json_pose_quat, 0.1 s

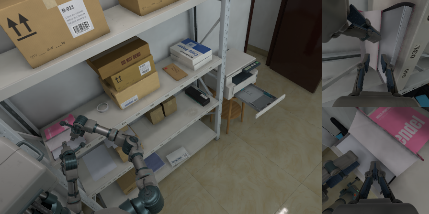R 692 -38 594, 44 47 -76, 72 -69 -1, 0. L 660 14 599, 94 1 -33, -33 -2 -94, 30. Base. Camera -348 -206 1581, 63 -30 -72, -57 -81 -16
{"right": {"position": [0.692, -0.038, 0.594], "rotation": [0.139, -0.865, -0.366, -0.314], "gripper": 0.000}, "left": {"position": [0.660, 0.014, 0.599], "rotation": [0.410, -0.584, 0.568, -0.410], "gripper": 0.030}, "base": [0.000, 0.000, 0.000]}

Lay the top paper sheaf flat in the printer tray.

{"right": {"position": [0.693, -0.038, 0.593]}, "left": {"position": [0.661, 0.014, 0.596]}}
